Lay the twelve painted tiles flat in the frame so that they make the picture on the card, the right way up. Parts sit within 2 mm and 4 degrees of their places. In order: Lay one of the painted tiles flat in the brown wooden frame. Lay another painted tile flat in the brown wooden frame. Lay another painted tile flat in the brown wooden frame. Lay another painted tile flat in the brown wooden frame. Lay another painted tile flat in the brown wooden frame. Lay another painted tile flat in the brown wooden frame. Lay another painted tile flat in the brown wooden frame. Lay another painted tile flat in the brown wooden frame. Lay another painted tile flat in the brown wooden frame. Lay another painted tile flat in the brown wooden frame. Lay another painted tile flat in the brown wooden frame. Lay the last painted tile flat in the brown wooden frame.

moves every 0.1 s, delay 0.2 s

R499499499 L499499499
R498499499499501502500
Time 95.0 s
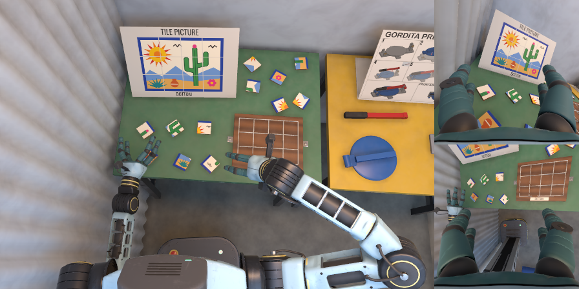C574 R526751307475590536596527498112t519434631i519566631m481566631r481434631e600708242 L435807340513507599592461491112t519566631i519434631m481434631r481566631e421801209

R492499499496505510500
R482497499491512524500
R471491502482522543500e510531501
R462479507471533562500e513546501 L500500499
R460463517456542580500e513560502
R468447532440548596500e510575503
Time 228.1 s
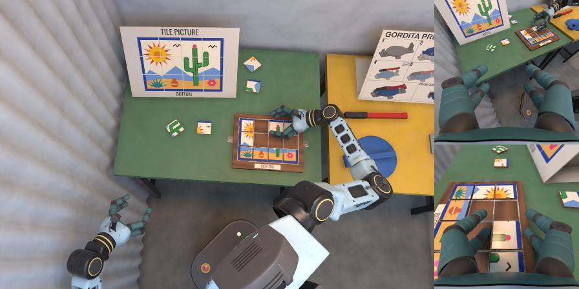C574 R558832367418557505507500600061t519461631i519538631m481539631r481461631e621779292 L442778279542558570586500449061t519539631i519462631m481461631r481539631e426775170

R427484500e494493531
R421488499500500499500
R419493499
R419496499500501499500
R419500499501501499500
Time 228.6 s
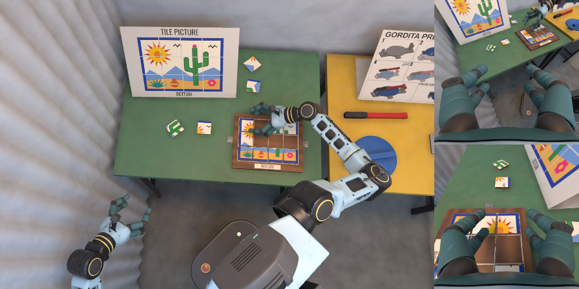C574 R532825367419558505506501600066t519458631i519541631m481541631r481459631e618776305 L442778279542558570586500449061t519539631i519462631m481461631r481539631e426775170

R421504499501501499500
R427509500501501499500
R435513501
R448517500
R462518499501500499500
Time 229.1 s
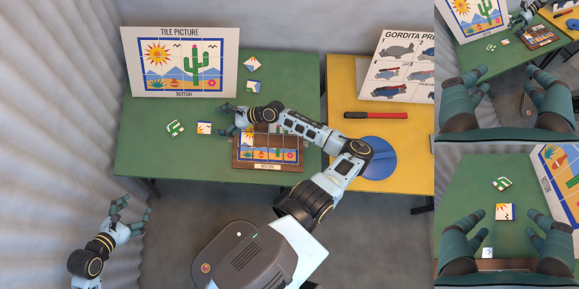C574 R503826366420560505507501600067t519458631i519541631m481541631r481459631e608777320 L442778279542558570586500449061t519539631i519462631m481461631r481539631e426775170

R477515498
R488511499
hold
hold
hold
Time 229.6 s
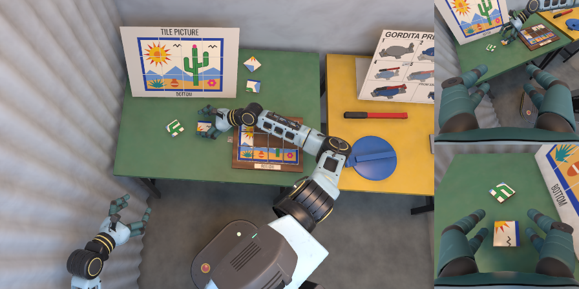C574 R488833366420560506507500600067t519458631i519541631m481541631r481459631e595785323 L441778279542557570586500449061t519539631i519462631m481461631r481539631e426775170

hold
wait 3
R501505499
R502511498
R502513498
R501512498t500506500i500494500m500494500r500506500
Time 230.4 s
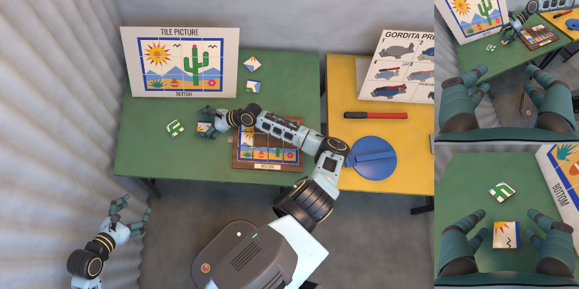C574 R488834367420560506507500600067t519458631i519541631m481541631r481459631e595786322 L442778279542557570586500449061t519539631i519462631m481461631r481539631e426775170

Rt500512500i500488500m500488500r500512500
R500504500t500512500i500488500m500488500r500512500
R500502500500500500500t500512500i500488500m500488500r500512500
Rt500507500i500490500m500488500r500512500
Rt500505500i500495500m500501500r500500499
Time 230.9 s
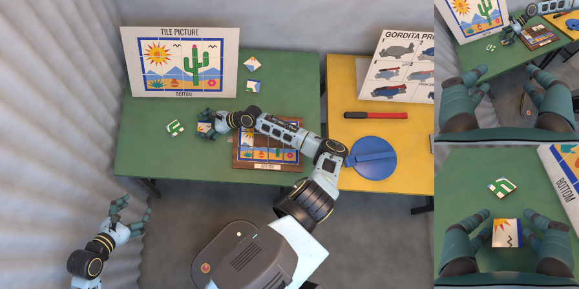C574 R488837366420560506507500600046t519469631i519531631m481533631r481464631e594787322 L442778279542557570586500449061t519539631i519462631m481461631r481539631e426775170

Rt500502500m500499500r500501500
R500503499t500503499i500496499m500494499r500507499
Rt500504499i500494498m500492499r500509499
hold
hold
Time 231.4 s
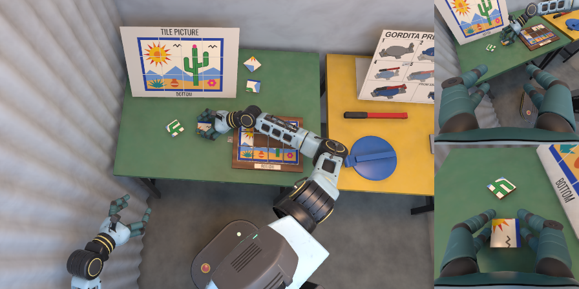C574 R488837366420560506507500600030t519477630i519523631m481531631r481465631e594787322 L442778279542557570586500449061t519539631i519462631m481461631r481539631e426775170

Rr500509499
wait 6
R501500499
R503496499
R513487499r500509499
R526477500
R545472500
R560473499
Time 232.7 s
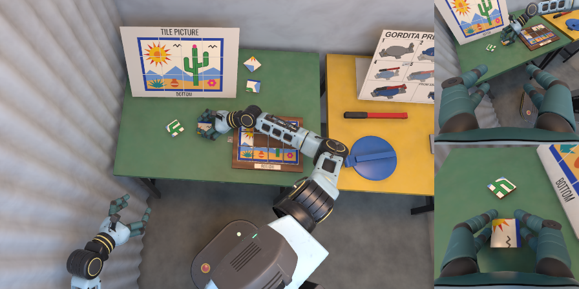C574 R490836367420560506507500600024t519479630i519519629m481531631r481465631e598785322 L441778279542557570586500449061t519539631i519462631m481461631r481539631e426775170

R570477499e547464481
R574481499500498500500e542475470
R576487500e535489461
R577493500500498500500e528499456
R575500500e521503458
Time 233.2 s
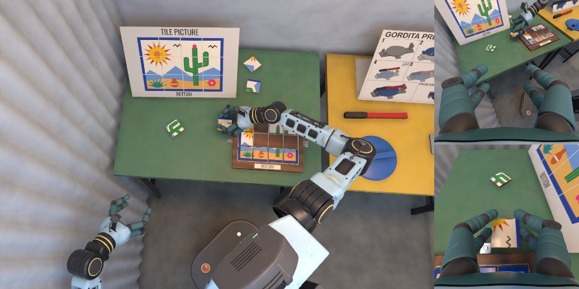C574 R514827367420560506507500600024t519479630i519519629m481531631r481466631e615773314 L442778279542557570586500449061t519539631i519462631m481461631r481539631e426775170

R569506500500499500500
R555512500
R540516500
R524514500
R512510500
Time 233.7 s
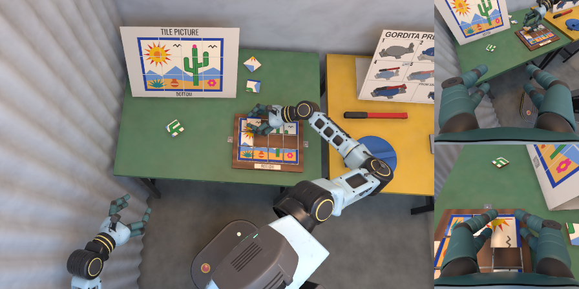C574 R540828368420560505506500600024t519479630i519519629m481531631r481466631e621775301 L442778279542557570586500449061t519539631i519462631m481461631r481539631e426775170

R505506499
hold
hold
hold
hold
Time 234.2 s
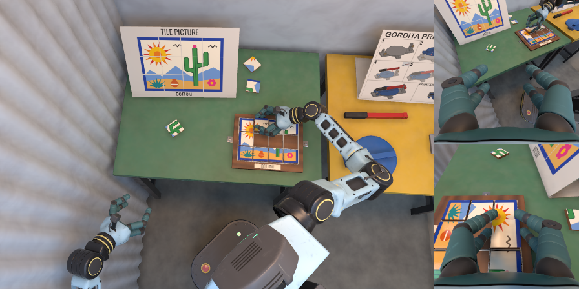C574 R544831368420560504506500600024t519479630i519519629m481531631r481466631e621776300 L442778279542557570586500449061t519539631i519462631m481461631r481539631e426775170

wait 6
R500502499
R501504499
R501506499
R501506499
Rt500496500i500505501m500495499r500505499
Rt500488501i500513502m500502500r500499500
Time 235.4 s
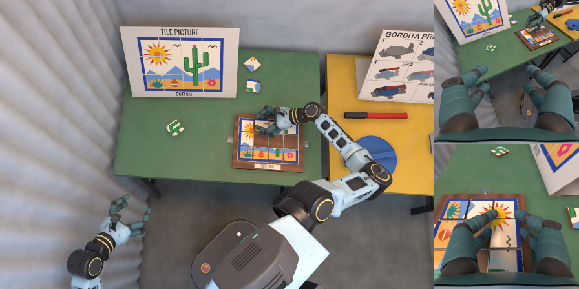C574 R544833368420560504506500600024t519479630i519519629m481531631r481466631e620776300 L442778279542558570586500449061t519539631i519462631m481461631r481539631e426775170

Rt500484501i500518502m500507500r500496500
Rt500486501i500516501m500507500r500496500
Rm500506500
hold
hold
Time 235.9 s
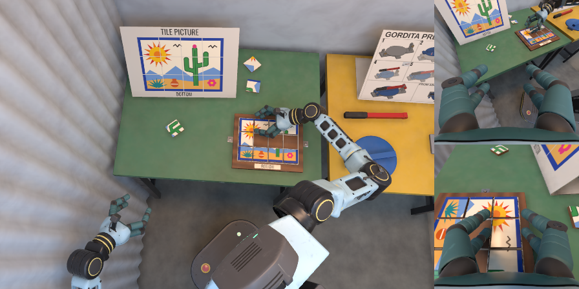C574 R544834368420560504506500600056t519463631i519535631m481537631r481462631e620777300 L442778279542557570586500449061t519539631i519462631m481461631r481539631e426775170

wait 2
R500497499
R500492502
R498483512500501500500
R496476525500502500500
R494475544500503501500e490491534
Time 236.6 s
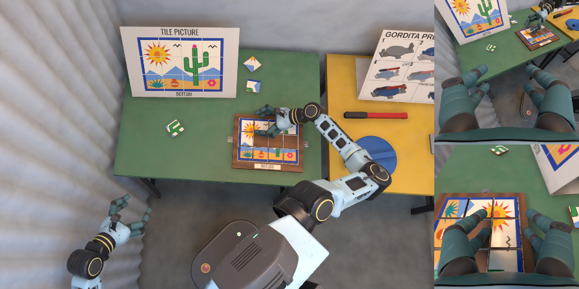C574 R544833368420560504506500600061t519461631i519538631m481539631r481461631e620776300 L442778279542557570586500449061t519539631i519462631m481461631r481539631e426775170

R492479560500505501500t500497500i500503500m500503500r500497500e482491546
R490487572501506501500
R490494578501506501500
R492504576501506500500
R494511568501506500500
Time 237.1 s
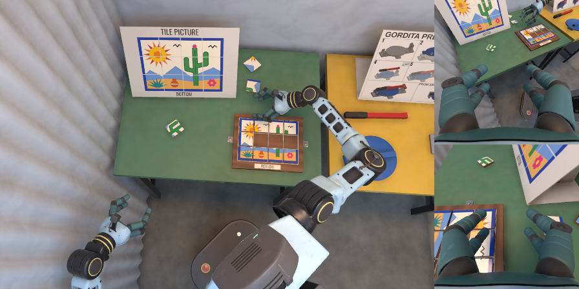C574 R541825388420559507510501599065t519459631i519540631m481541631r481459631e612774317 L442778279542558570586500449061t519539631i519462631m481461631r481539631e426776170

R495518552
R495520535501504499500
R495518518
R496513508501502499500
hold
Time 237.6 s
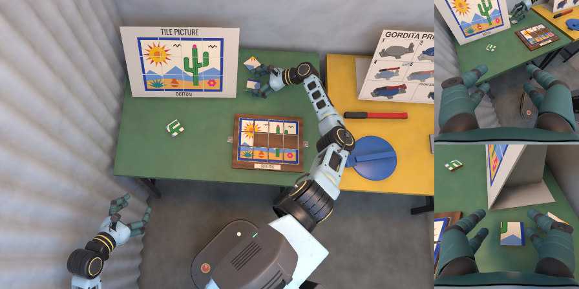C574 R539831411420558512516501599066t519458631i519541631m481542631r481459631e592778331 L442778279542558570586500449061t519539631i519462631m481461631r481539631e426775170

hold
R500501499
hold
hold
hold
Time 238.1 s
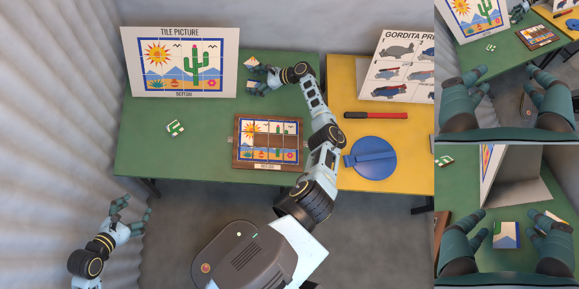C574 R538833412420559514517500599066t519458631i519541631m481542631r481459631e590779332 L442778279542558570586500449061t519539631i519462631m481461631r481539631e426775170

hold
R501504498
R502509498
R501512498
R500511498t500505500i500494500m500494500r500506500
R499507498t500511500i500488500m500488500r500512500
Rt500512500i500488500m500488500r500512500
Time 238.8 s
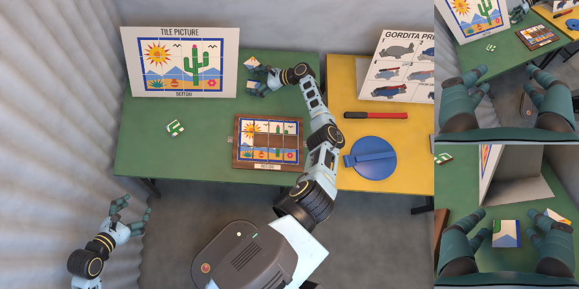C574 R538836412420559514517500599066t519459631i519541631m481542631r481459631e588779332 L442778279542558570586500449061t519539631i519462631m481461631r481539631e426775170

Rt500512500i500488500m500488500r500512500
Ri500490500m500488500r500510500
Rt500506500i500495500m500500499r500499500
R499502499t500501500i500499500m500499500r500502500
Rt500503499i500496499m500493499r500507499
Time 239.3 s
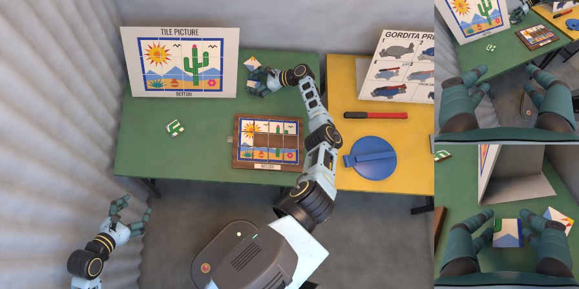C574 R538837412420559514517500599036t519474631i519526631m481535632r481469632e587780332 L442778279542557570586500449061t519539631i519462631m481461631r481539631e426775170

Rt500504498i500494498m500491499r500509498
hold
Rm500491499
hold
hold
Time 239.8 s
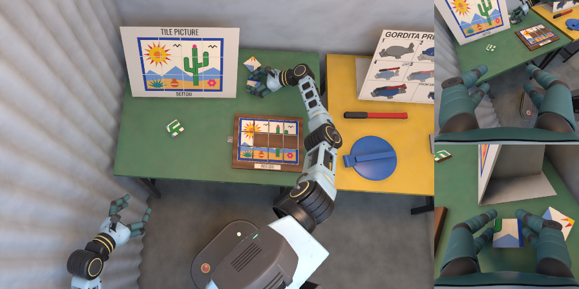C574 R538837412420559514517500599025t519479630i519520630m481535631r481469631e587780332 L442778279542557570586500449061t519539631i519462631m481461631r481539631e426776170

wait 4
R500499498
R502495496500502500500
R507488489500507500500
R512481479500514500500r500508499
R516478467500520501500e570486455
R517478459500523501500e567484446
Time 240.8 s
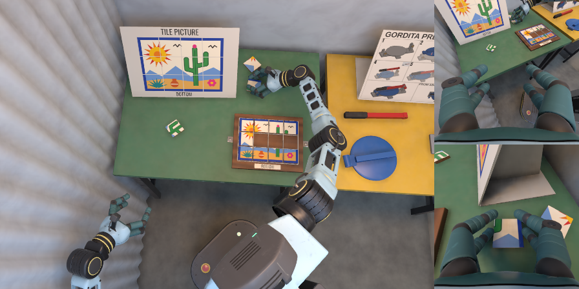C574 R540835411422560519524500597024t519479630i519519629m481535631r481469631e596779328 L441778280542558570586500449061t519539631i519462631m481461631r481539631e426776170

R519480454500527501500e559484441
R524482450500531501500e554478437
R527484446500535501500e546480431
R528484444501536502500e530501418
R527484444502536502500e506529403
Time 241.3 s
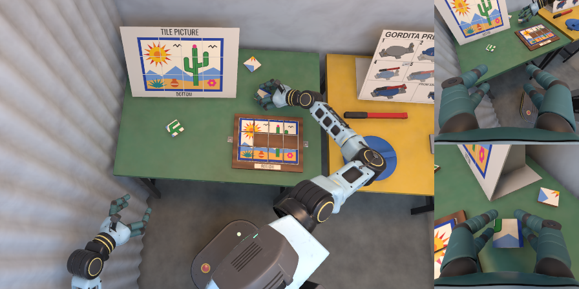C574 R549830394435561546558500582024t519479629i519519629m481535631r481469631e620772305 L442778279542557570586500449061t519539631i519462631m481461631r481539631e426775170

R529486445503537502500
R531490446502540501500
R532494446501541500500
R532498445500542500500
R530503446500540500500e419519409
